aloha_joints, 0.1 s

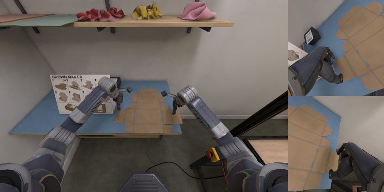R joints 44 50 -66 102 27 -97 49, 511 -201 915, -13 5 -99, 95 -27 -14, 39, tips 15 7 121, 16 79 111, 6 43 75, -10 40 66, -21 39 60. L joints 33 57 -62 88 38 -93 35, 543 162 914, -25 1 -97, -97 0 25, 39, tips 15 -7 121, 16 -78 111, 6 -44 74, -10 -40 66, -21 -39 60. Torso joints 576. Base. Head 0 45. Camera 116 0 1439, 70 0 -71, 0 -100 0
[0.580, 0.987, -1.083, 1.528, 0.668, -1.628, 0.610, 0.41, 0.015, -0.007, 0.121, 0.016, -0.078, 0.111, 0.006, -0.044, 0.074, -0.010, -0.040, 0.066, -0.021, -0.039, 0.060, 0.766, 0.865, -1.158, 1.779, 0.472, -1.691, 0.860, 0.41, 0.015, 0.007, 0.121, 0.016, 0.079, 0.111, 0.006, 0.043, 0.075, -0.010, 0.040, 0.066, -0.021, 0.039, 0.060, 0.576, 0.000, 0.000, 0.000, -0.002, 0.786]

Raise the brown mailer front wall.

[0.548, 0.979, -1.093, 1.417, 0.649, -1.531, 0.574, 0.28, 0.016, -0.018, 0.107, 0.016, -0.074, 0.107, 0.006, -0.044, 0.074, -0.010, -0.040, 0.067, -0.021, -0.039, 0.060, 0.621, 0.911, -1.108, 1.533, 0.457, -1.652, 0.968, 0.28, 0.016, 0.018, 0.106, 0.016, 0.073, 0.108, 0.006, 0.044, 0.075, -0.010, 0.040, 0.066, -0.021, 0.039, 0.061, 0.575, 0.000, 0.000, 0.000, -0.004, 0.786]
